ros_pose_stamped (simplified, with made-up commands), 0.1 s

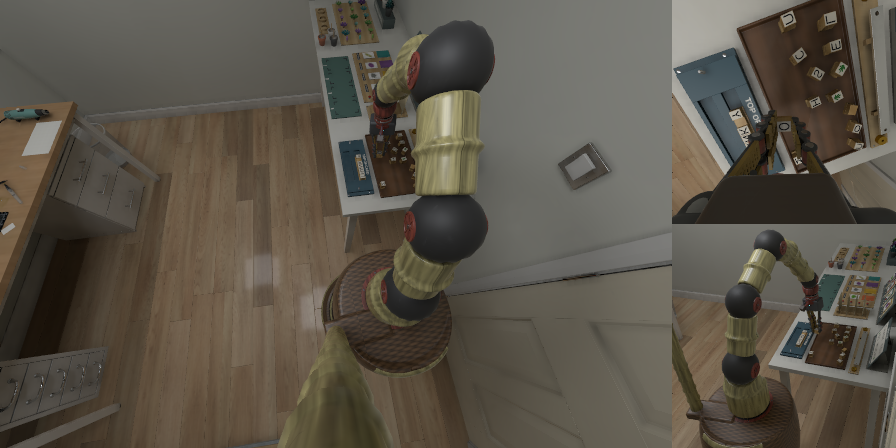R 607 -163 94, -1 -11 -99, -39 -92 11, 21. Base. Camera 33 175 869, 36 -9 -93, -25 -97 0
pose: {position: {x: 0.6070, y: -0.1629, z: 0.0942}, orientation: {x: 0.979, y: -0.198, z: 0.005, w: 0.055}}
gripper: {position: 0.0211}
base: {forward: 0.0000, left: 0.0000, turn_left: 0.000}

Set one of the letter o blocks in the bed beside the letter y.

pose: {position: {x: 0.6365, y: -0.1243, z: 0.0924}, orientation: {x: 0.988, y: -0.133, z: 0.002, w: 0.081}}
gripper: {position: 0.0116}
base: {forward: 0.0001, left: 0.0000, turn_left: 0.000}
